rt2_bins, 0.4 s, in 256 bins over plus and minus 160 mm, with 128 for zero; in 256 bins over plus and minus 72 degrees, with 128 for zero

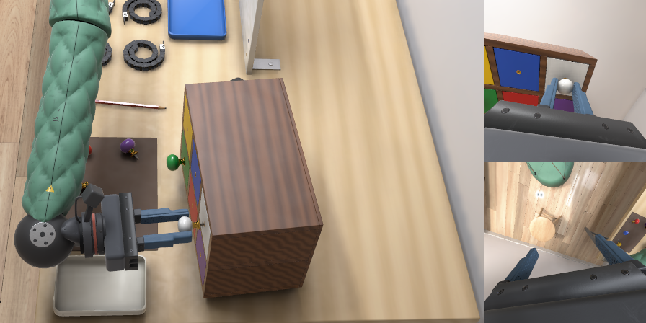R 541 48 399, 0 0 -100, 0 100 0, 110. L 984 461 165, 47 88 0, 88 -47 -5, 29. Camera 1497 42 1222, -42 43 -80, 61 79 10

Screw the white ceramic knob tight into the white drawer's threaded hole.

0 128 128 128 128 128 128 0 128 128 128 180 204 149 195
